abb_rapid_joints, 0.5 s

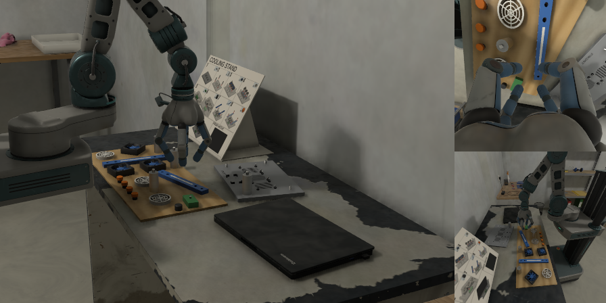R joints -17 38 5 147 0 29 12, 431 -26 110, 0 1 -100, 85 -53 0, 49, tips 0 -34 158, 35 0 158, 0 34 157, -34 0 157. Torso joints 577. Base. Camera -310 -1392 641, 51 80 -32, 84 -54 1
MoveAbsJ [-17.5,37.7,4.9,146.7,-0.4,28.5,12.0], vmax, fine, tool0;
g_MoveTo 49.4;
Set_thumb [0.0,-34.1,157.7];
Set_index [34.8,0.0,157.8];
Set_middle [0.0,34.3,157.2];
Set_ring [-34.4,0.0,157.4];
Set_torso [576.6];
Set_base [0.0,0.0,0.0];

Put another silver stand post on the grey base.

MoveAbsJ [-43.1,68.9,5.2,146.6,-0.3,28.2,-25.8], vmax, fine, tool0;
g_MoveTo 49.6;
Set_thumb [0.0,-34.0,157.7];
Set_index [35.6,0.0,157.7];
Set_middle [0.0,34.7,157.0];
Set_ring [-35.3,0.0,157.4];
Set_torso [577.6];
Set_base [-0.1,0.0,0.0];
